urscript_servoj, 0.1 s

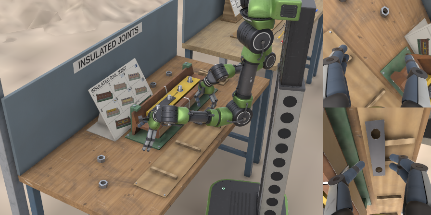R joints -49 -24 125 -37 -85 -113, 292 -76 84, -1 0 -100, -94 34 1, 56, tips 0 -37 145, 12 36 146, -12 36 147. L joints 30 0 107 54 -84 85, 543 343 144, 47 -1 -88, 41 -88 23, 126, tips 0 75 145, 12 -74 146, -12 -73 147. Torso joints 704. Base. Camera 138 2037 1415, 16 -83 -54, -98 -18 0
servoj([-0.8561, -0.4270, 2.1807, -0.6426, -1.4857, -1.9708]) # right
rq_move(142) # right
set_thumb([0.000, -0.037, 0.145]) # right
set_index([0.012, 0.036, 0.146]) # right
set_middle([-0.012, 0.036, 0.147]) # right
servoj([0.5155, -0.0002, 1.8590, 0.9461, -1.4694, 1.4782]) # left
rq_move(0) # left
set_thumb([0.000, 0.075, 0.145]) # left
set_index([0.012, -0.074, 0.146]) # left
set_middle([-0.012, -0.073, 0.147]) # left
set_torso([0.704])
set_base([0.000, 0.000, 0.0000])

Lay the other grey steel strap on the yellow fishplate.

servoj([-0.8557, -0.4318, 2.1219, -0.6468, -1.4340, -1.9324]) # right
rq_move(141) # right
set_thumb([0.000, -0.038, 0.145]) # right
set_index([0.012, 0.036, 0.147]) # right
servoj([0.5153, 0.0001, 1.8581, 0.9460, -1.4691, 1.4781]) # left
set_index([0.012, -0.073, 0.147]) # left
set_base([0.000, 0.000, -0.0001])
